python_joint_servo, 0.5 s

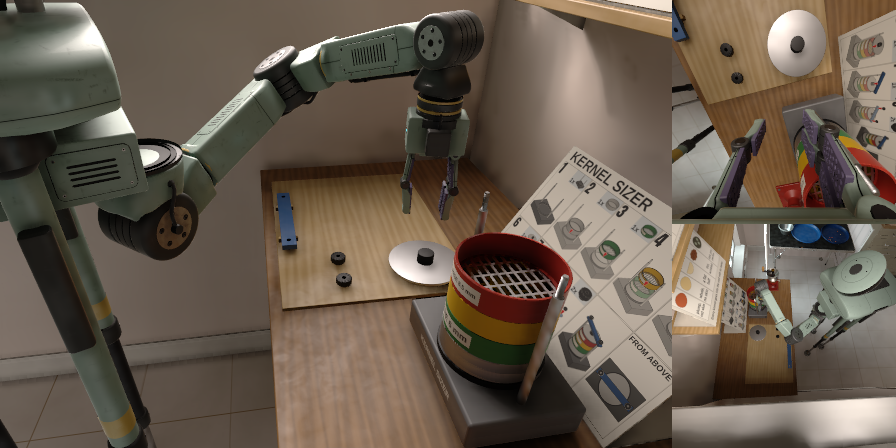R joints -30 111 67 102 63 107 -135, 617 -192 234, 0 0 -100, 82 -58 0, 46. Torso joints 578. Base. Camera 176 -667 593, 42 73 -54, 87 -49 1
arm.servo_j([-0.525, 1.946, 1.163, 1.775, 1.102, 1.864, -2.354])
arm.gripper.move(0.046)
torso.move(0.578)
base.move(0.000, 0.000, 0.000)

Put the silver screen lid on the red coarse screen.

arm.servo_j([-0.647, 1.830, 1.342, 1.788, 1.268, 1.735, -2.150])
